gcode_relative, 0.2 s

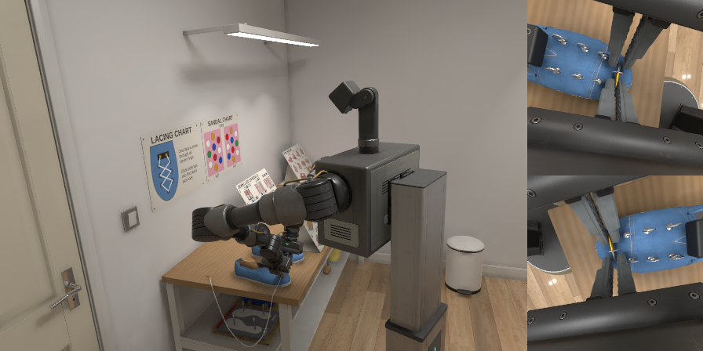R 439 -9 64, -1 31 -95, 96 28 8, 8. L 427 33 57, 22 -48 -85, -96 -28 -9, 5. Base. Camera -528 1070 852, 68 -69 -25, -73 -68 -7

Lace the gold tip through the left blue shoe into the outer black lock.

T1 G91 G1 X0.4 Y2.3 Z-4.0 A0.0 B0.0 C0.0 S9.1
T2 G91 G1 X0.5 Y-0.1 Z0.2 A0.0 B0.0 C0.0 S0.5
